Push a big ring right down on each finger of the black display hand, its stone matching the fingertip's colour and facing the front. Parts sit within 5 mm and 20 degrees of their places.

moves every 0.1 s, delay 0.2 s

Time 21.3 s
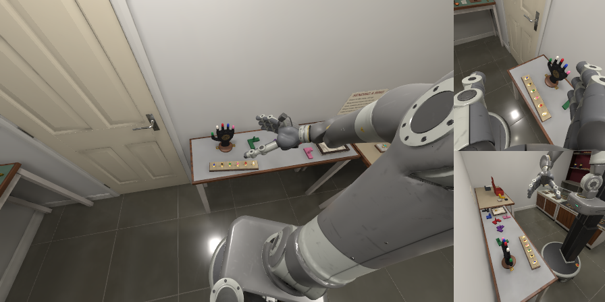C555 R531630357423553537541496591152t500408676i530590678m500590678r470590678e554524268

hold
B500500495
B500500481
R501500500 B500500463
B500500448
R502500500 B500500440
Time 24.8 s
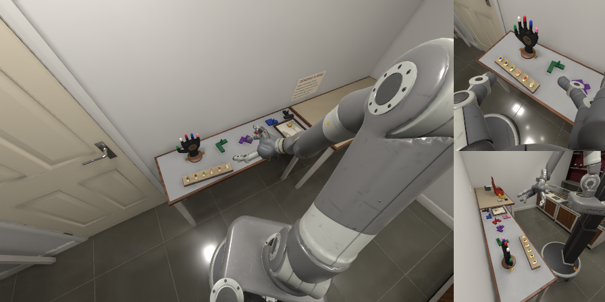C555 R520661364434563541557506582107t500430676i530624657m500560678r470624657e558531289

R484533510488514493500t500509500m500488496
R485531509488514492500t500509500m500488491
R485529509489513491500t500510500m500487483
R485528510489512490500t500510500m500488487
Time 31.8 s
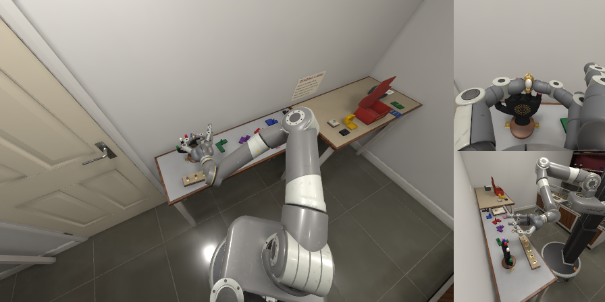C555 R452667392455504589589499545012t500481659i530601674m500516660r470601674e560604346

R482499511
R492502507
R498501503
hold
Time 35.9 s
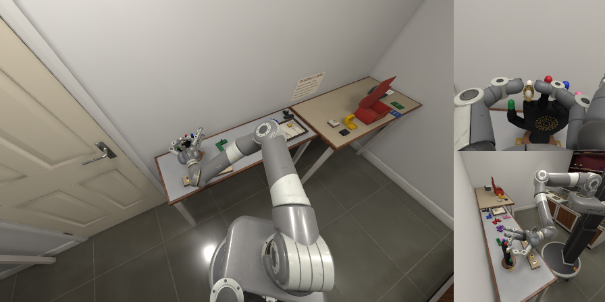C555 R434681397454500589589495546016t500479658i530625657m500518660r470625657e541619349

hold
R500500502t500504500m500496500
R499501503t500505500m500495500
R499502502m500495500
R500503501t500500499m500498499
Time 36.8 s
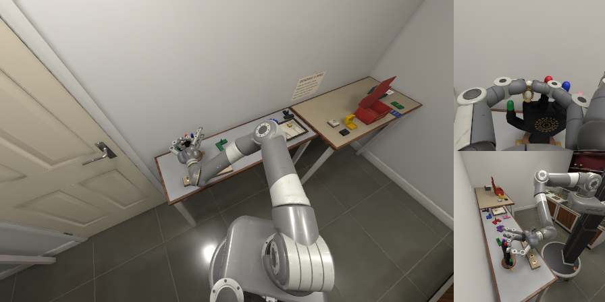C555 R434683398454500589589495546004t500484657i530623659m500511659r470623659e540620349

R501513501
R501513501
R501513500i500495504r500495504
R502512498i500494504r500494504
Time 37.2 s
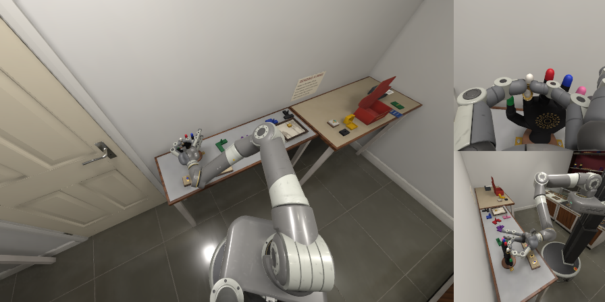C555 R434687398454500589589495546004t500484657i530617663m500510658r470617663e540623349

R502511498m500499500
R501510500
Ri500497502r500497502
Rr500496503
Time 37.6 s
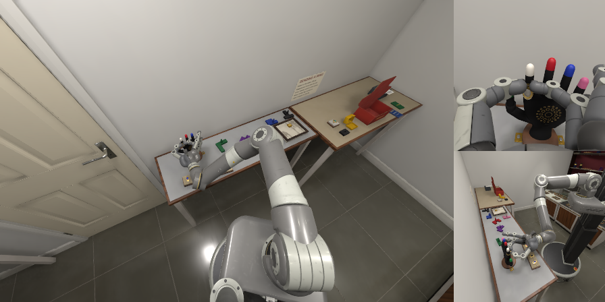C555 R435691397454500589589495546004t500483657i530611667m500511659r470612667e539627349

Ri500497502
Rr500495503
R501504500r500497502
R502501498t500501500i500501500m500499500r500499500
R504496494t500499500m500501500r500501500
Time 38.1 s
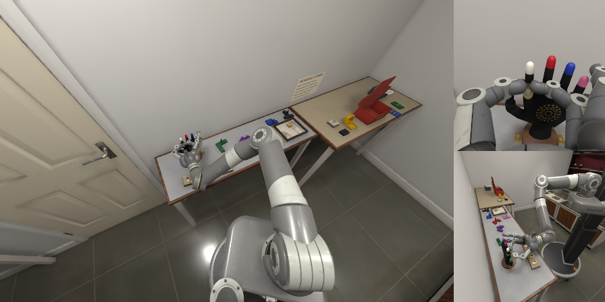C555 R435691397454500589589495545005t500483657i530608669m500511659r470611667e540627349

R509490487t500498499m500503500
R515486479499500500500t500497499m500504499
R525488477494501498500t500496500i500505496m500506500r500503497
R532493479489501496500i500509493m500506501r500507495
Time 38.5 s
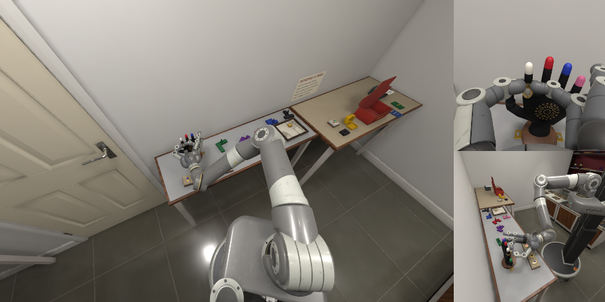C555 R438689393454501589589495546007t500482657i530609669m500512659r470613667e545625349

R532497483486501495500i500511492r500509493
R528500486484501494500i500510492r500508493e520460496
R525503489482501493500m500501501r500505495e517456494
R524505491482502493500t500500501i500504496r500503497e517459492
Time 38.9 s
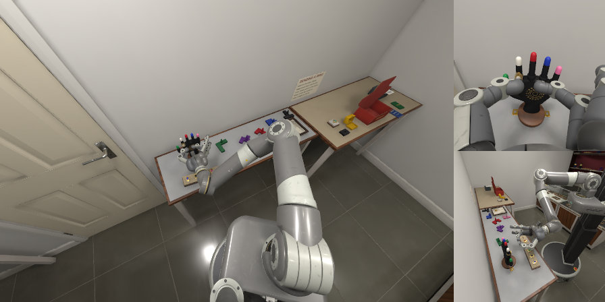C555 R452687384456522587589498545017t500479657i530620661m500519659r470621660e556612348

R525506491482502493500
R524507492482501493500
R523508493483501493500
R524509494483502493500r500505496
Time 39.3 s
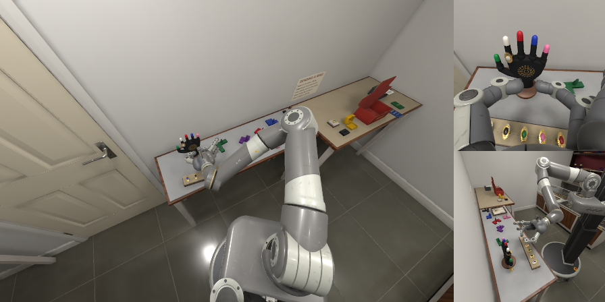C555 R461689380461546580590500543018t500478658i530624657m500519660r470620661e564594343

R523511494482502493500
R522512494482501493500
R521513495482501493500e503473487
R521515497482501493500e499476489
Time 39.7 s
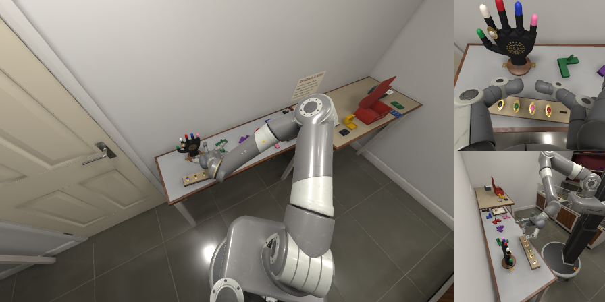C555 R472695377468568566591503541018t500478658i530624657m500519660r470624658e567580338

R520517497482501494500
R519518497482501493500
R517521498482502493500e482488497
R516524500483502494500
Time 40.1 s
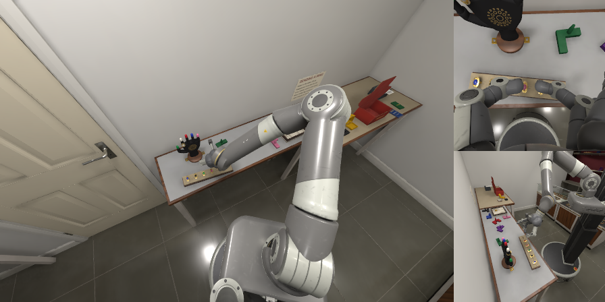C555 R482703374478588543592504538018t500478658i530624657m500519660r470625657e565571334

R514530500487501495500
R511532500492500496500
R507528500496500498500
R503519500
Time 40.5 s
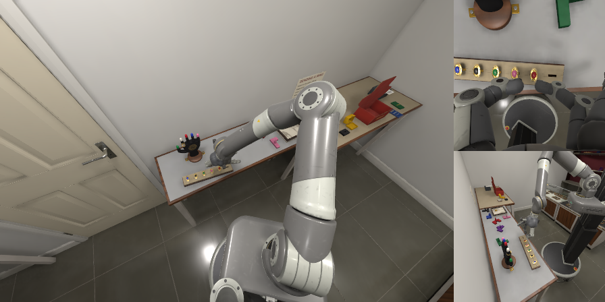C555 R488714374485595526593505535018t500478658i530624657m500519660r470625657e560575337

R502509500
hold
hold
hold
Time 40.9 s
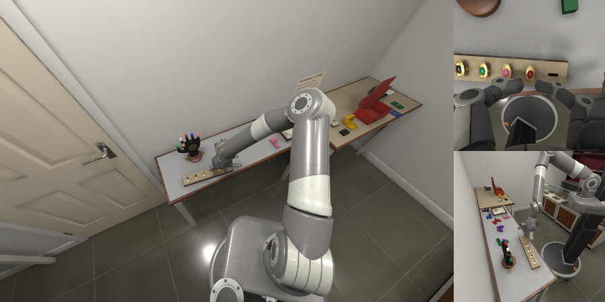C555 R489721374486596524593505535018t500478658i530624657m500519660r470625657e560579339

R500500500
R499503501
R498508504
R498514505e499515507
R499518504499499500500e499519508
R500516503e498515506
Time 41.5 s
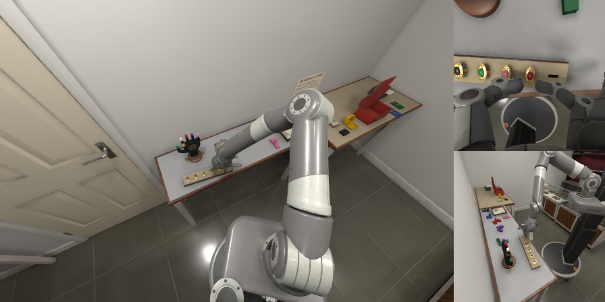C555 R489724375486596524593505535018t500478658i530624657m500519660r470625657e560583340

R499511502500500500500e498511504
R499506500
hold
hold
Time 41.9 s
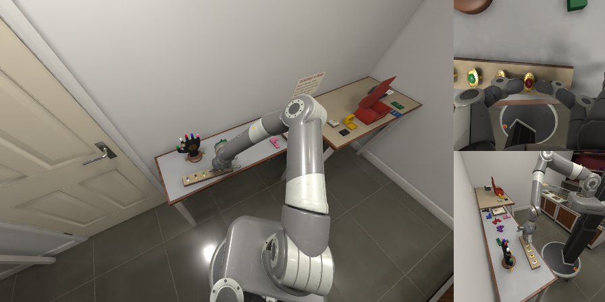C555 R488730376486596523593505536018t500478658i530624657m500519660r470625657e559588342

hold
R500500500
Rt500504500m500496500
Rt500505500m500495500
Rt500505500m500495500
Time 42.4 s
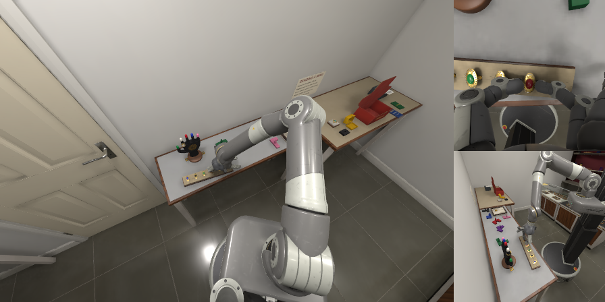C555 R488730376486596524593505536017t500479658i530624657m500519660r470625657e559588342

Rt500501498m500497498r500499501
Rt500505496i500496504m500490494r500496503
Rt500509494i500493506m500483490r500493506
Rt500511493i500493506m500482490r500493506
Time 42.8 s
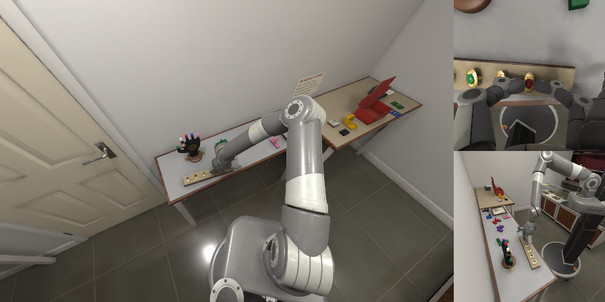C555 R488730376486596524593505536012t500481658i530624657m500516660r470624658e559588342

Rt500512493i500492506m500481490r500492506
Ri500492506r500492506
Rt500513492i500492506r500492506
R500499500i500492505m500482490r500492505
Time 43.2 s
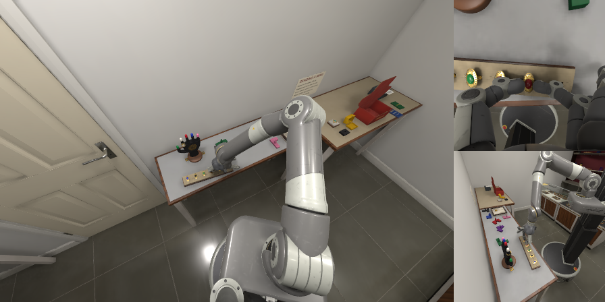C555 R488730376486596524593505536012t500480659i530614665m500516660r470614666e559588342

R500495500i500492505r500492505
R500489500i500492505r500493504
R499482500i500492505r500493504
R498475501501500500500
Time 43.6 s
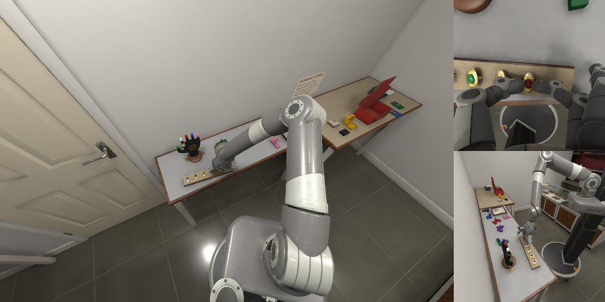C555 R488729376486596524593505536012t500481659i530606671m500516660r470606671e559586341

R495466502506500502500e504476488
R491462502510499504500i500499500r500497501e509476487
R490465503514499505500e512484490
R488470504516499506500r500497501e517496494
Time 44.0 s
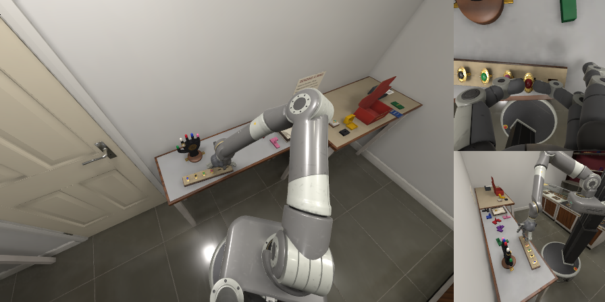C555 R486716377484594529593505536012t500481659i530599675m500516660r470600674e561575336

R486474504517499507500i500498501r500496501
R486475505518499508500
R484475505518499508500
R483476506518499508500
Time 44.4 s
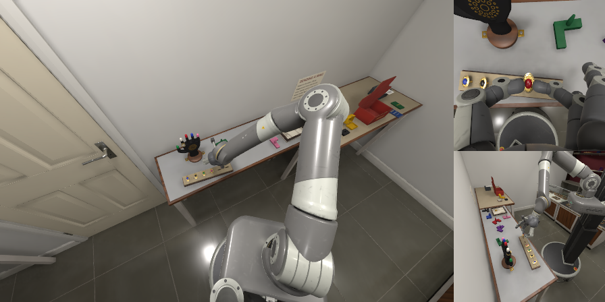C555 R481702379475583550592504539012t500481659i530598675m500516660r470595676e568576335

R482478507517499507500
R482479507518499507500e506527510
R481480507518499508500
R480481508518499508500
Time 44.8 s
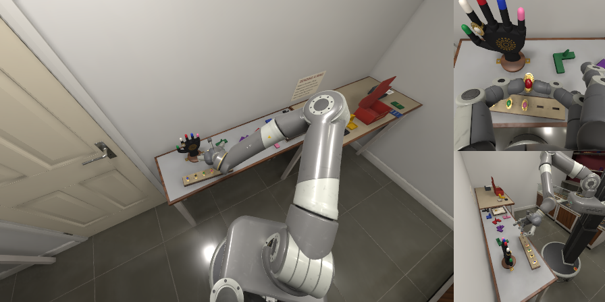C555 R473691382466564569591503542012t500481659i530597676m500516660r470594676e571584338

R479481508518499507500
R479482509518499507500
R479484510518499507500
R478485511518499508500
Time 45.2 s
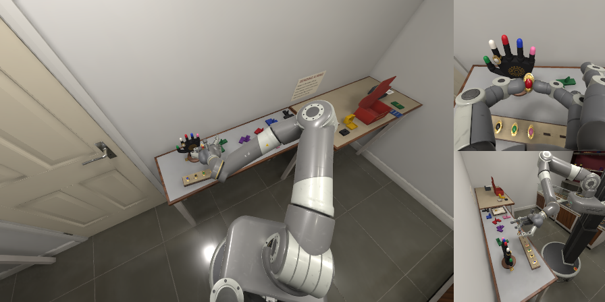C555 R463681387458537583590501544012t500481659i530597676m500516660r470594676e570596343

R475485512518499508500
R473485514517499507500
R472487517513500505500
R472490519509500503500
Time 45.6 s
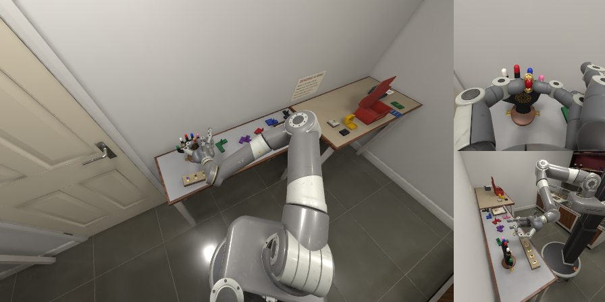C555 R454674391455512588589500546012t500481659i530597676m500516660r470594676e563609346

R479496516
R487501512
R495502506
R499501502
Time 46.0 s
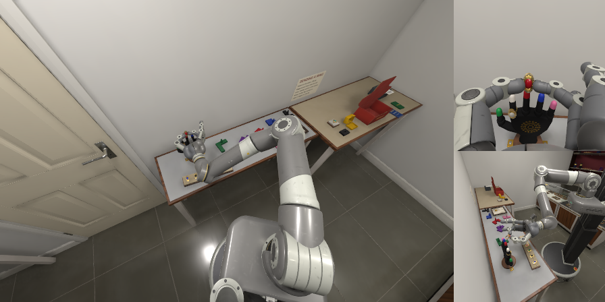C555 R443670399454501589589498546012t500481659i530597676m500516660r470594676e555613348

Rt500513491i500499500m500483491
hold
R500501500
R500506501
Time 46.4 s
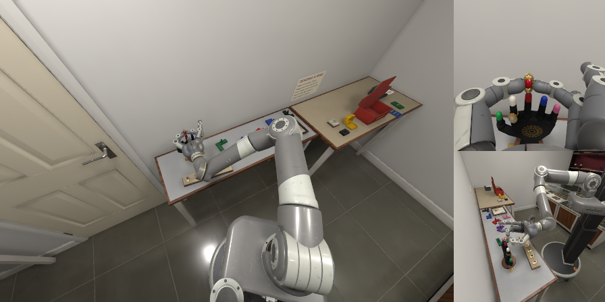C555 R442670400454501589589498546012t500481659i530596676m500516660r470594676e554613348

R500512502501500501500
R500516502
R500516501
R500513500
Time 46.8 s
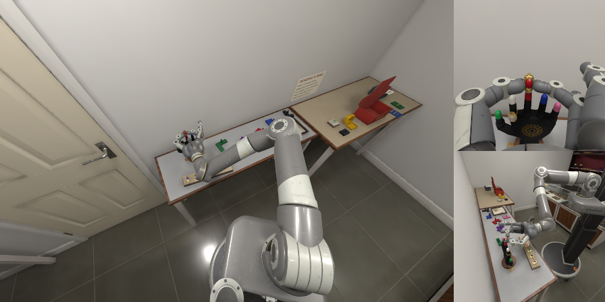C555 R442674400454500589589498546012t500481658i530595676m500516660r470594676e553617348

R500511499
R501511500
R500515500
R500516500
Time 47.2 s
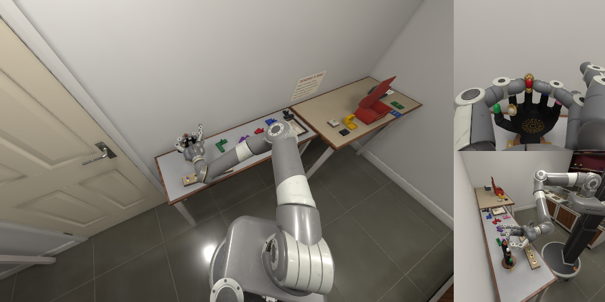C555 R442679401454499589589498546012t500481658i530595676m500516660r470594676e552621349

R500514500e495507500
R500510500
hold
hold
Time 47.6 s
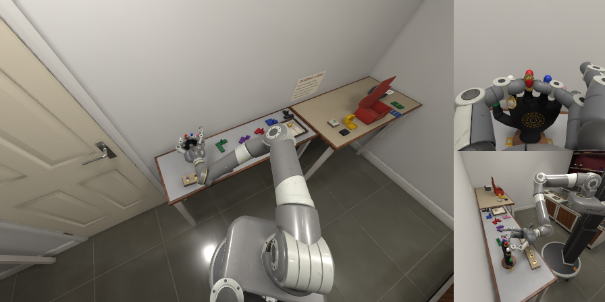C555 R442685401454499589589498546012t500481658i530595676m500516661r470594676e551624349

hold
R500498500t500506496m500490495
R500495500t500499500m500499500
Rt500498500m500501500
R500495500t500497500m500503500
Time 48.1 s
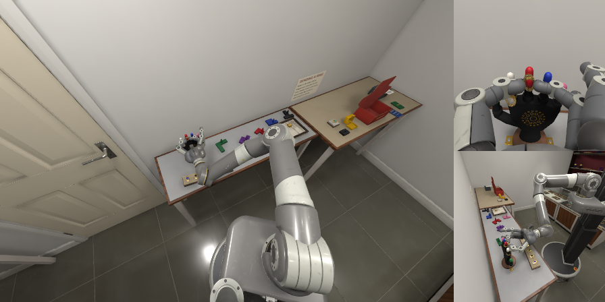C555 R443684400454500589589498546012t500481658i530595676m500516661r470594676e551624348

R500491500t500498500
R500487500i500508496r500509496
R500487500i500517491m500500499r500519490
R500490501i500519488
